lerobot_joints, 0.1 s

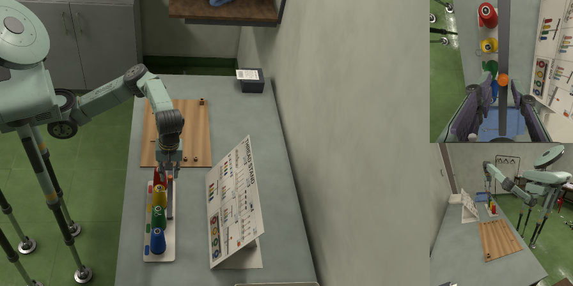R joints 11 121 77 78 61 107 14, 506 -433 1100, 0 0 -100, 93 -36 0, 31. Torso joints 614. Base. Camera 230 -1210 2187, 33 58 -74, 91 -41 8
{"j1.pos": 10.8, "j2.pos": 121.1, "j3.pos": 77.3, "j4.pos": 78.5, "j5.pos": 60.8, "j6.pos": 106.5, "j7.pos": 13.7, "grip.pos": 26, "t1.pos": 614.2, "forward.pos": 0.0, "left.pos": 0.0, "turn_left.pos": 0.0}

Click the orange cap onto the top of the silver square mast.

{"j1.pos": 10.3, "j2.pos": 120.2, "j3.pos": 72.5, "j4.pos": 82.4, "j5.pos": 60.7, "j6.pos": 108.8, "j7.pos": 8.5, "grip.pos": 26, "t1.pos": 614.4, "forward.pos": -0.1, "left.pos": 0.1, "turn_left.pos": 0.0}
